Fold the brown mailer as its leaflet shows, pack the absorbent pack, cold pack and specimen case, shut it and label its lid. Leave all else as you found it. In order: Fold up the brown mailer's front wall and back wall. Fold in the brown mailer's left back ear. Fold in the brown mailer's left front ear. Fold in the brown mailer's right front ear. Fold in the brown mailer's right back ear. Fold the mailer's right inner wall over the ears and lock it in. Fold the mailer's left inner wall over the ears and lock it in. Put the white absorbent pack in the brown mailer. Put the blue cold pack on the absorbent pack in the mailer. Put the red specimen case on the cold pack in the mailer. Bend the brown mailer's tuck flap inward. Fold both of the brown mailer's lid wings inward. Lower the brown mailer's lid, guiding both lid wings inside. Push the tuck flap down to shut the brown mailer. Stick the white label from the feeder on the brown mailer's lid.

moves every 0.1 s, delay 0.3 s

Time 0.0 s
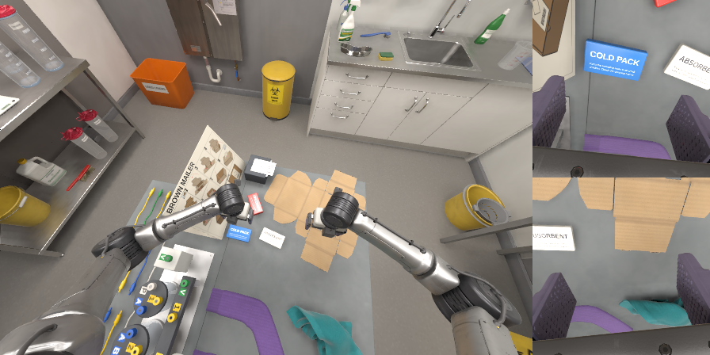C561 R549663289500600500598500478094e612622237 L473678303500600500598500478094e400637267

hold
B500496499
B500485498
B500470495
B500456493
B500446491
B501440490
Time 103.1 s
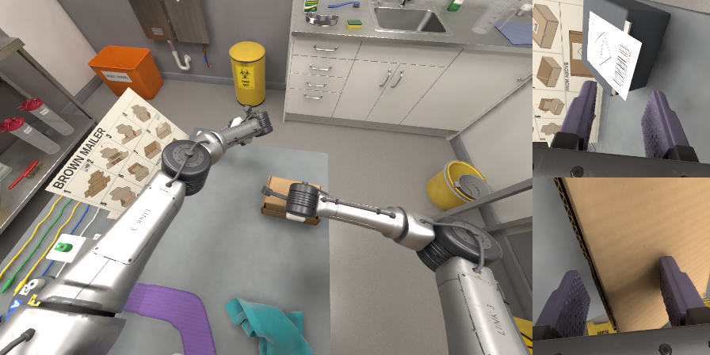C561 R525652303505598521523478595066e599604262 L459646377420557518556582488044e455590304

R500501499
R500491499499500500500
R503481502499500501500
R509476506500498503460
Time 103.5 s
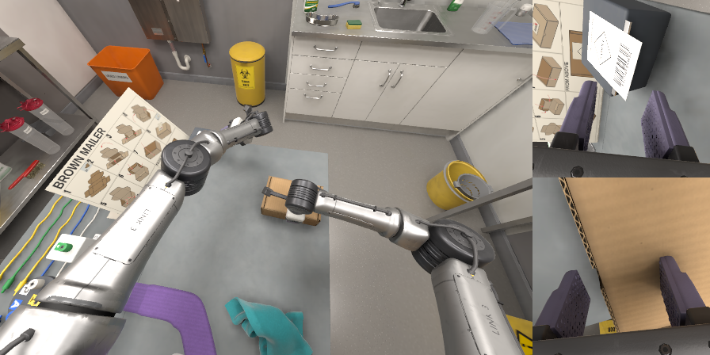C561 R525657302503599514523485596066e598606262 L459646377420557518556582488044e455590305

R521478513500495506460
R532482519499491509460
R539486523499490511500
R540486524499490511500
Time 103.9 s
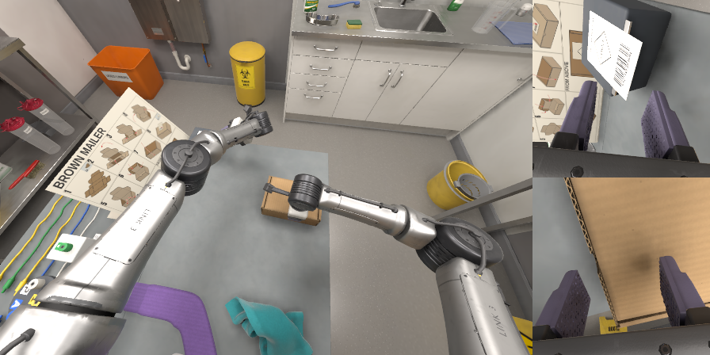C561 R528649303500599514521487597065e603601261 L459646377420557518556582488044e455590305

R539487524499490511468
R537487523499490511500
R531490519500492509500
R523493513500494506500
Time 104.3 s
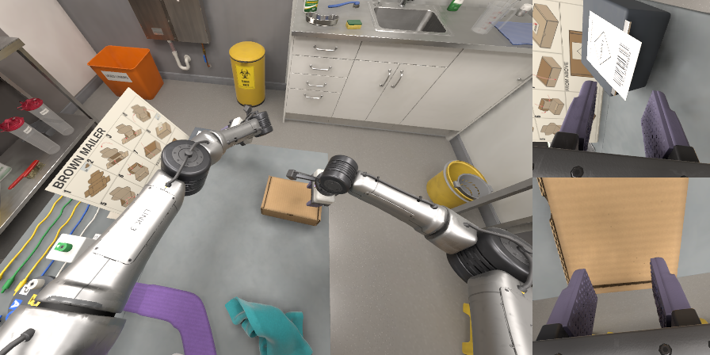C561 R543642313483598510508491599042e614597253 L459646377420557518556582488044e454590305

R512496506500497503500
R503499502500499501500
hold
hold
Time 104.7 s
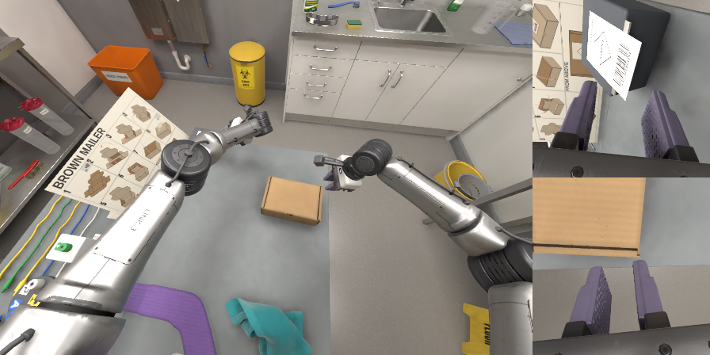C561 R556639320470595507499492600024e618596250 L459646377420557518556582488044e454590305

hold
hold
L497503501
L493505502
L488508503
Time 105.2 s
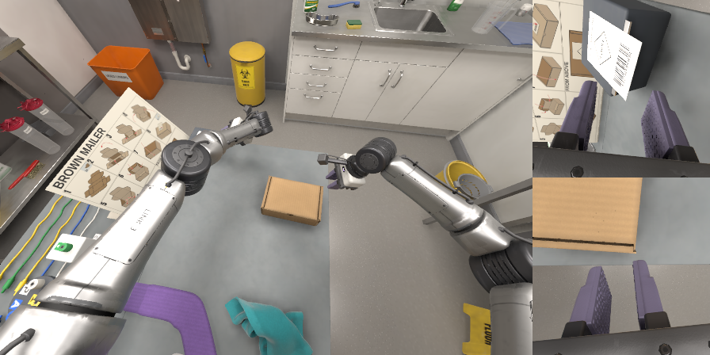C561 R556639320470595507498492600024e618596250 L459646377420557518556582488044e455590305

L485510503
L484512503
L484511503
L487509503
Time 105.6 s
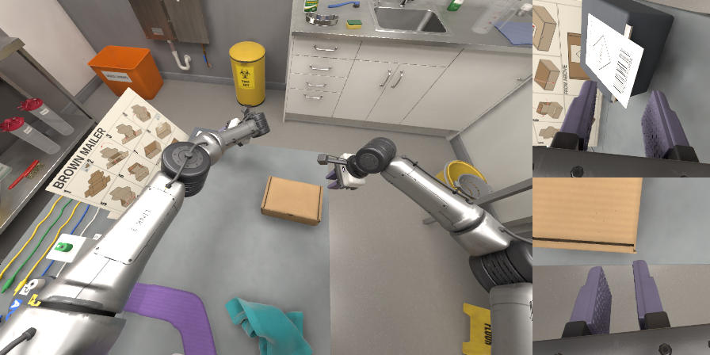C561 R556639320470595507498492600024e617596250 L455649378420557518556582488044e453592304

L491506503
L496503502
hold
L500500500
